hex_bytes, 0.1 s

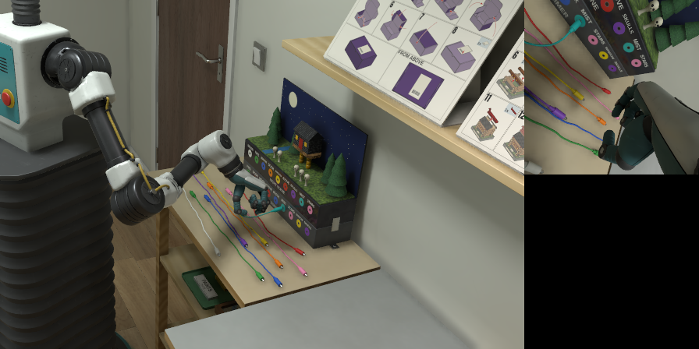R 49 955 1533, 9 90 -43, 93 8 37, 11, tips 17 28 106, 18 65 107, 6 43 74, -10 40 66, -21 39 60. Base. Camera 1067, 4 47 88, 100 -8 0

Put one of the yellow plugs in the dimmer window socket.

8558A28647AD7357FAE0A800800800800800800800800800800800800800800800800800800
